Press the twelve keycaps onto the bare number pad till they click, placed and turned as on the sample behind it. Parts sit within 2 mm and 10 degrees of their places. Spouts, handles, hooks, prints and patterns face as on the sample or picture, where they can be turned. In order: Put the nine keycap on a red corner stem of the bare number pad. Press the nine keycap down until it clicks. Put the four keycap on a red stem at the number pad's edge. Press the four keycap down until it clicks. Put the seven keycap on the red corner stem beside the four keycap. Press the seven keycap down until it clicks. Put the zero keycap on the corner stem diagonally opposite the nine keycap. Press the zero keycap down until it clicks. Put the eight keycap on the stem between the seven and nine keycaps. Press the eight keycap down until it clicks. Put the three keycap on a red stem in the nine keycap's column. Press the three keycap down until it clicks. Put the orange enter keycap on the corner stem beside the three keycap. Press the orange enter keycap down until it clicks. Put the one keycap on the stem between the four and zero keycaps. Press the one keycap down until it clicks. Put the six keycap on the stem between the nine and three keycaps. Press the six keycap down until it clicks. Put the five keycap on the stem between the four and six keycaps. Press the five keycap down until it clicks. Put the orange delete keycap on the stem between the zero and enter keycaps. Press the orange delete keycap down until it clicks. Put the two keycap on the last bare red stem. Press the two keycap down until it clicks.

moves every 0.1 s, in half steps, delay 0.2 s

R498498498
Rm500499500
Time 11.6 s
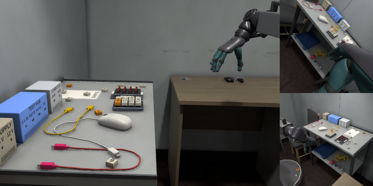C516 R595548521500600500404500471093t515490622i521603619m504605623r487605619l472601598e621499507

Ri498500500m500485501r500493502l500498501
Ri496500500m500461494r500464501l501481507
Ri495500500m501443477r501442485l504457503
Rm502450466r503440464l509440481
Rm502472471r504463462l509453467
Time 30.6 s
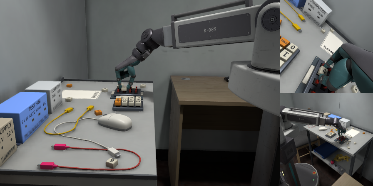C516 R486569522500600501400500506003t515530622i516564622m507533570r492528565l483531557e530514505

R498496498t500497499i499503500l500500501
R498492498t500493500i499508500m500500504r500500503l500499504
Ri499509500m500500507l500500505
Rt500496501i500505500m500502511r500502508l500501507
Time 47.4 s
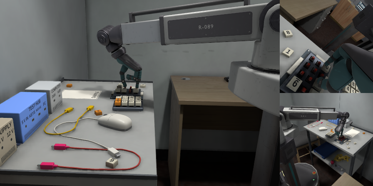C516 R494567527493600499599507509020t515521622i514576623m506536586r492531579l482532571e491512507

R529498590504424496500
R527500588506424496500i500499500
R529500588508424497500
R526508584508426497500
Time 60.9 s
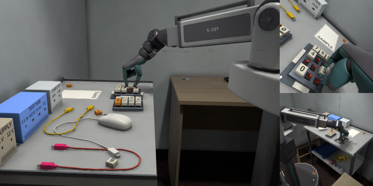C516 R493570534500600501400500506004t515530622i516566622m507532571r492528565l483531557e535515516

Rt501497500m500500506r500501506l500500508
Rm500502510l500500506
R500498498500500498500t500498500m500501506l500500506
R506488500500500496500m500501504r499502505l500501507
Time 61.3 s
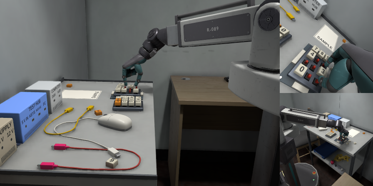C516 R493569534500600501400500506011t515525622i516571622m507532574r492528568l483530559e535514516

R512482499500500494500m500501503r499502506
R520486499499500488500r499501503l500502505
R526494498499500484500m499501503r500501502l500501502
R520500499499500488500m499501503l500501502
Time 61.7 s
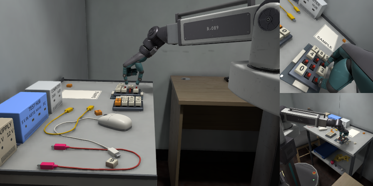C516 R495567534504600501400504506014t515523622i516571622m507534582r491531577l482531568e535511516

R510506497500500494500m500501503
R502514498m500501503
R498518498m500501502
R498518500m500501501
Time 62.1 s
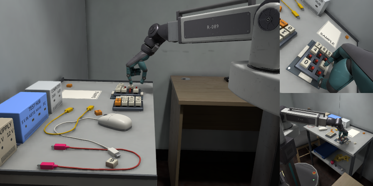C516 R499567534511599500401511506015t515523622i516571622m506535585r492532578l482532570e536511516

R500522500i499502501
R500522500
Ri499504501
hold
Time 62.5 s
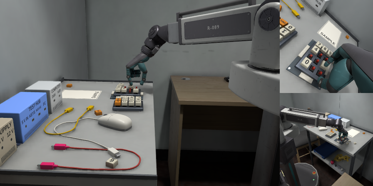C516 R498568534509600500401509506014t515523622i516569622m507536586r492532578l482532570e536512516

Ri499506500
R498516502
R482496503502500498500t500498500i499510500
R457472509504500500500i500511500
R421464518506502502500i500506500
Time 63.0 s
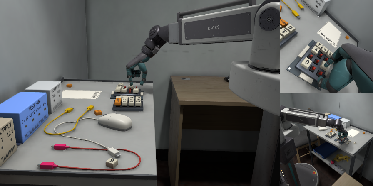C516 R498568534509600500401509506014t515523622i515568623m507536586r492532578l482532570e535511516

R396474528510502501500i500499500
R382488533510502503500i500497500
R376496533510504503500i500497500
R374500535512504503500
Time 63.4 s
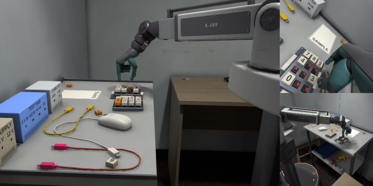C516 R484563538508600504401508507020t515521622i515577623m507536587r492532578l482532570e524508518

R376500535512502505500
R374500533512502505500
R372500534512502505500
R374500533512504503500
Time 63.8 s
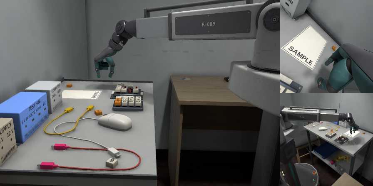C516 R458563546506599512401505509019t515521622i515574623m507536587r492532578l482532570e501508524

R378502535512504503500
R382520531512502503500
R398538528510502505500
R429548519
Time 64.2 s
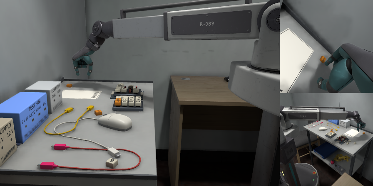C516 R429563555505598520401503512019t515521622i515574623m507536587r492532578l482532570e471510530

R461546509504502502500
R484530501
R496512498502500502500
hold
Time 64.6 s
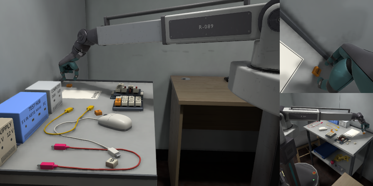C516 R416572559504597524401501513019t515521622i515574623m507536587r492532578l482532570e462519531

hold
R500514500t500501500i500493499
R500528500t500504500i501490499
R500524500t500508500i500493499
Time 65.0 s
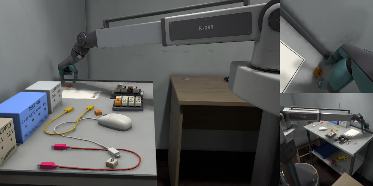C516 R416573559504597525401500513019t515521622i515574623m507536587r492532578l482532570e462519531

R500514498t500510500i500496500
Rt500509500i500500501
Rt500504500
Rt500499500i500501500
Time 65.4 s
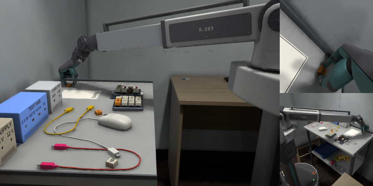C516 R416578559503597525401500513007t515528622i515565622m507536587r492532578l482532570e462523532

Rt501504498i501493499m500500499r500499498l500500499
Rt502511496i502487498m500498496r500499496l501499497
Rt502517494i503483496m500498496l502499496
Ri502485496m500498496r500499496l502500496
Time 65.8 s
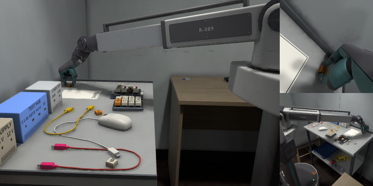C516 R416578559503597525401500513003t515532621i516564622m507535585r492531577l482532569e462523531

Rt501517494i502484496m500498496r500499496l502500496
R502496498500502500500m500499496r500499496l501499496
R518474495500510500500t502517494m500499496r500499496l501499496
R539450487500520500500m500499496r500499496l500499496
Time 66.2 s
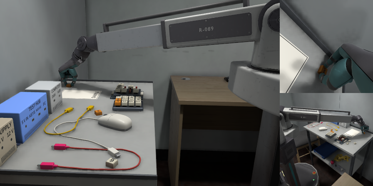C516 R417577559503597525401500513001t515532621i516563622m507533580r492530572l484531563e462523531

R570438477500536500500t502516494i502486496m500499496r500499496
R600440469500552500500t502515495i502487497m500499496r500499496l500500498
R616456463502562500500m500499496r500500496l501501498
R622470463502566498500t502516494i502485496m500500497r500500496
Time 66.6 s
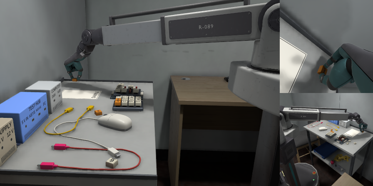C516 R430566555509597523407500537000t515532622i516563622m507532575r492529568l483530559e473513521

R622486463500566498500m500500497r500500496l500501499
R624496463500566498500t502515495i502486497m500501498
R624500463500566498500t502516494i502485496m500501498
R622500463500566498500
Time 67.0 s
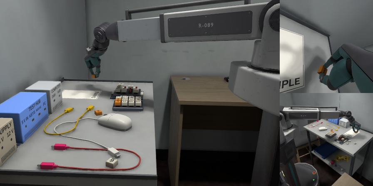C516 R456562547517597516434499575000t515533622i516564622m507532571r492529565l483531556e489510506

R624500465500566498500
R624502465500566496500
R616508465500562496500
R600514471500554496500
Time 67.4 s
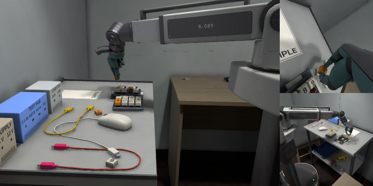C516 R479562540522597508469499595000t515533621i516563622m507533570r492529564l483531556e499509497

R569520479500538498500
R537522489500522498500
R514516495
hold
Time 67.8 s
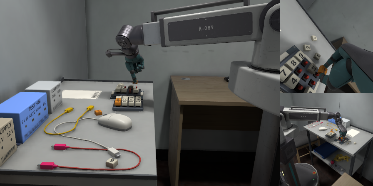C516 R498565534523597501502499600000t515533621i516563622m507533570r492529564l483531556e509511492

R498502498500502498500
hold
hold
R498506498t502513496i502488497
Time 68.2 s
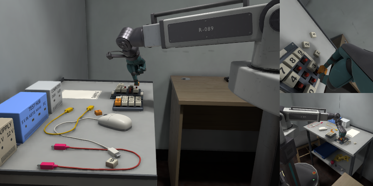C516 R499567534524597500505499600000t515533621i516563622m507533570r492529564l483531556e509513492

R498512498502502500500t501504499i501496499r500500499
R498514498t500499500i500501500r500500501
R498514500r499500500
Rt500499500r500500499
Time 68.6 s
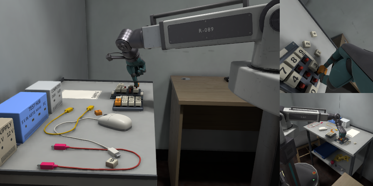C516 R499568534524597500506498600002t515532622i516565622m507533570r492529564l483531556e509514491

Ri500501500r500500499
R498496498t500497500i500503500
R498492498t500493499i500506500m500500504r500500503l500499504
Rt500493500m500501506r500501507l500500504
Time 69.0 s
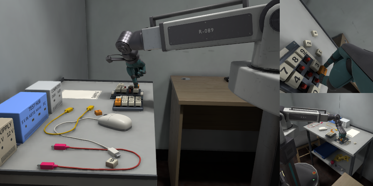C516 R499570534524597500506498600005t515530622i516566622m507533570r492529565l483531557e509515491

Rt500496500m500502511r499501505l500500509
Ri499500500m500501506r499502508l500501507
Rm500501503r499502507l499501505
R498498498498500500500m500501503r500501503l499501504
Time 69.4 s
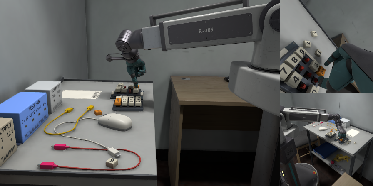C516 R499569534524597500506498600014t515524622i515571623m507534580r492530573l483531564e509515491

R499490492497500508500m499502504r500501502l500501505
R503482484493500517500
R504484476488500527500m500501503r500500501l500501502
R504492470486502533500
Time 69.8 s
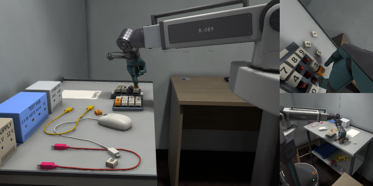C516 R499567532519598498506501600014t515524622i515571623m506536583r491531578l482532569e512512491

R502500476490502527500m500501502l500500501
R501508488495500514500i500501500m500500502
R500514496
R498516498498500502500m500500501
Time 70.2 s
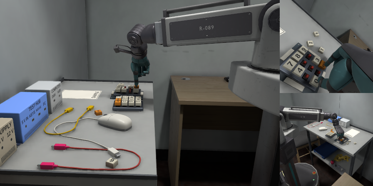C516 R499567528501600491506509599015t515524622i515571623m506536586r491531578l482532570e520510489

R498518498
R498522498
R498522496498500498500i500501501
R498522496
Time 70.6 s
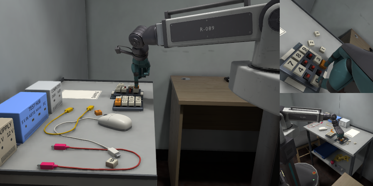C516 R499568528499600492505508600014t515524622i515570622m507536587r491531578l482532570e521511489

hold
Ri500502500
R498518500t501502500i501501500
R495506512498498498500
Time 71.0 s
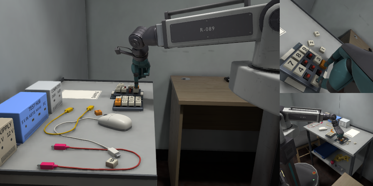C516 R499568528499600493506507600014t515524622i515570623m506536587r491531578l482532570e521511489

R490492531502494500500t500501500
R484488557506490500500
R480492580508486499500
R478506586508484499500i499500500
